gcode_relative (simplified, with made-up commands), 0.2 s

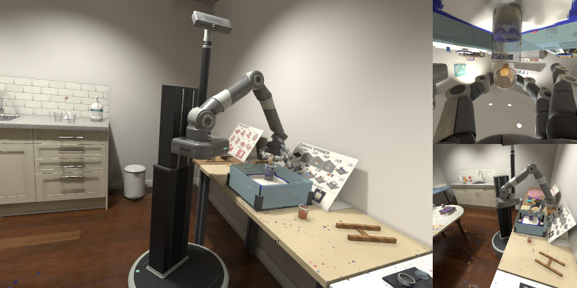R 392 208 209, 20 -93 -30, 98 21 1, 35, tips 0 -31 175, 30 100 174, 0 28 178, -30 94 176. Base. Camera 797 -1028 516, -51 83 -20, 84 54 10

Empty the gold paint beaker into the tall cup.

G91 G1 X-0.2 Y-0.3 Z0.1 A-0.4 B0.2 C-0.1 S20.0
